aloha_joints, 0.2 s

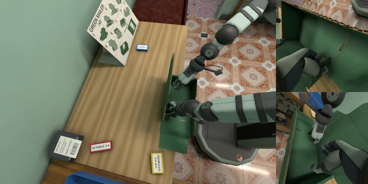R joints 106 28 74 91 45 -2 -71, 558 -37 898, 1 0 -100, 66 75 1, 50, tips 13 8 104, 18 71 106, 3 71 105, -11 71 103. L joints 122 -20 -10 82 -24 -14 -68, 593 108 820, 35 46 -82, -13 89 44, 13, tips 14 -29 102, 17 -42 100, 1 -68 103, -11 -76 102. Torso joints 658. Base. Camera 671 290 1510, 16 -37 -92, -97 -23 -7
[2.129, -0.346, -0.176, 1.439, -0.413, -0.237, -1.188, 0.16, 0.014, -0.029, 0.102, 0.017, -0.042, 0.100, 0.001, -0.068, 0.103, -0.011, -0.076, 0.102, 1.843, 0.488, 1.296, 1.591, 0.791, -0.043, -1.241, 0.62, 0.013, 0.008, 0.104, 0.018, 0.071, 0.106, 0.003, 0.071, 0.105, -0.011, 0.071, 0.103, 0.658, 0.000, 0.000, 0.000]

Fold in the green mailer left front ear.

[2.099, -0.362, -0.183, 1.408, -0.389, -0.277, -1.178, 0.01, 0.013, -0.044, 0.096, 0.017, -0.026, 0.090, 0.000, -0.086, 0.104, -0.010, -0.076, 0.102, 1.791, 0.418, 1.290, 1.590, 0.800, 0.112, -1.082, 0.62, 0.013, 0.008, 0.104, 0.018, 0.071, 0.106, 0.003, 0.072, 0.105, -0.011, 0.072, 0.103, 0.656, 0.000, 0.000, 0.000]
